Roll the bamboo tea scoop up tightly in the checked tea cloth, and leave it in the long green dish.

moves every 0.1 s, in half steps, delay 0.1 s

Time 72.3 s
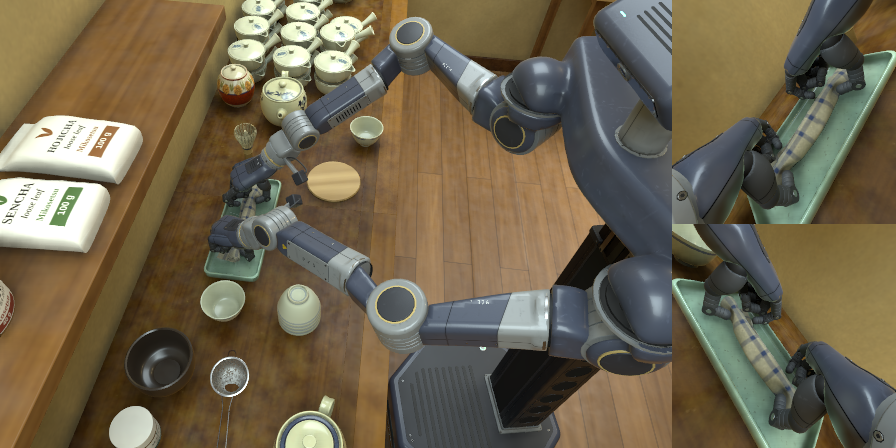C552 R456735450486599499407486465020t517523607i517572608m506544574r490541565l478540558e549654495 L452735418486599504582513445021t517478607i517428608m506456574r490460565l479460559e534673345

Rl501500501
hold
Rl501499501
hold
R504488499 L503486497
R504470499 L503468497
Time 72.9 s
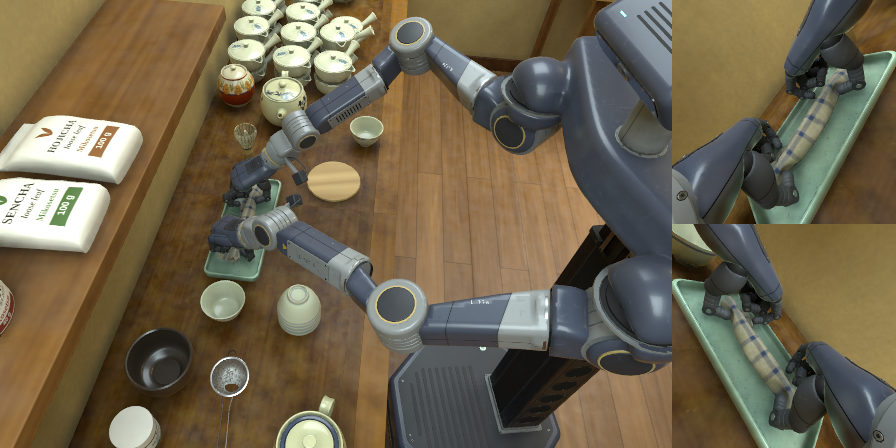C552 R456734450486599499407486465020t517522607i517572608m506544574r490541566l479539560e549654495 L452735418486599504582513445021t517478607i517428608m506456574r490460566l478460559e534673345

R505448496499500498500e505470503 L508448498499500498500e497492497
R511430495499500496500e507460504 L512430497499500496500e491470488
R524418498500500494500e519454509 L525420491500500494500e485454469
R544416502500500492500e533450516 L543414482500500492500e485454452
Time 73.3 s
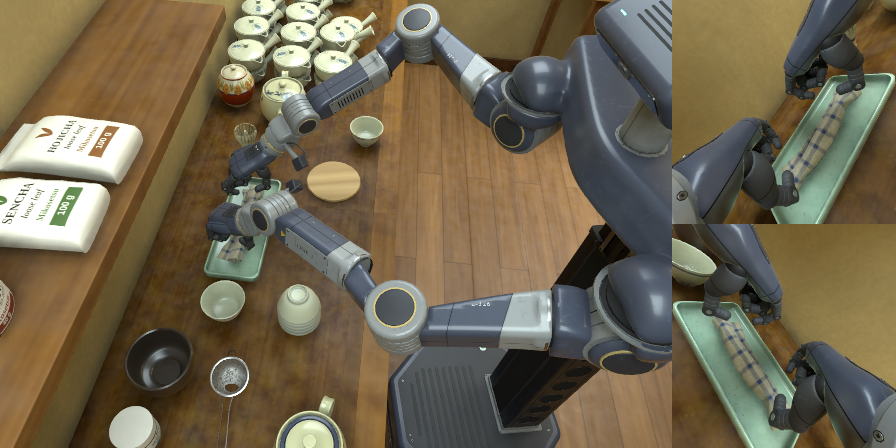C552 R458722450487599499407488465020t517522607i517572608m506544574r490541566l479539560e551647496 L453723417488599503582512444021t517478607i517428608m506456574r490460566l478460559e532669342

R562418508497500490500 L559418474499500490500
R578428512499500488500e562474531 L574428467499500490500
R587434514499500490500e572494534 L581434463499500488500
R587438516499500490500e573502532 L581436463497500488500
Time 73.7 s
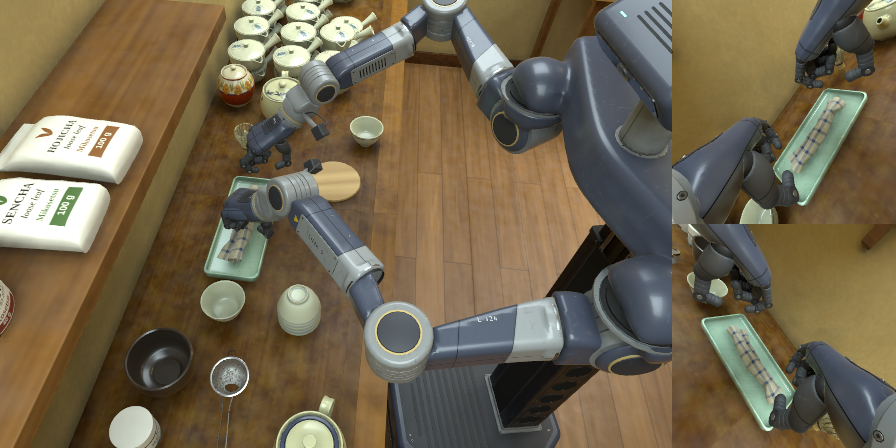C552 R472705452495600498406495466020t517522607i517572608m506544574r490541566l479539560e562637501 L467706412495600503583506445021t517478607i517428608m506456574r490460566l478460559e530660328

R565452511499500490500e553492519 L562452471497500490500
R532478504 L531478485
hold
hold
